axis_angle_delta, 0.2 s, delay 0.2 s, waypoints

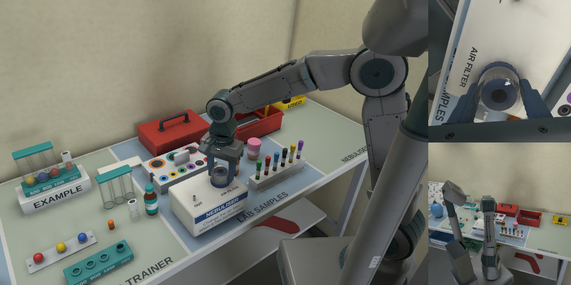R 292 381 118, 0 0 -100, 50 87 0, 52. Camera -427 447 736, 82 -5 -57, -5 -100 1

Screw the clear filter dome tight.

position: 0.0 0.0 0.0; rotation: -0.01 0.01 -1.00 2.1; gripper: 4.1
